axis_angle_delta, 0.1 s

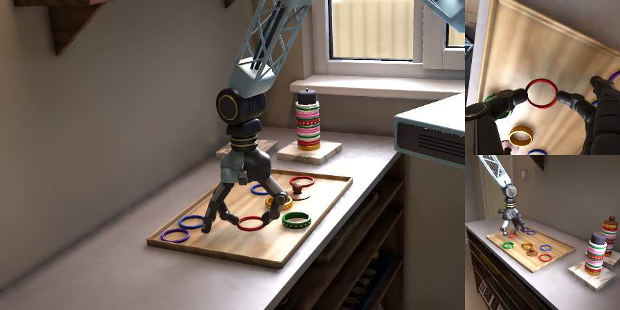R 393 469 42, 0 0 -100, 70 71 0, 52, tips 0 -39 164, 30 98 175, 0 36 167, -30 97 175. Camera -699 1263 671, 78 -54 -33, -59 -80 -8

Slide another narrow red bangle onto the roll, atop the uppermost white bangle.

position: 0.6 -0.9 2.3; gripper: 3.7; thumb: 0.0 0.7 -0.2; index: 0.0 -0.3 0.2; middle: 0.0 -1.1 -0.4; ring: 0.0 -0.1 0.0
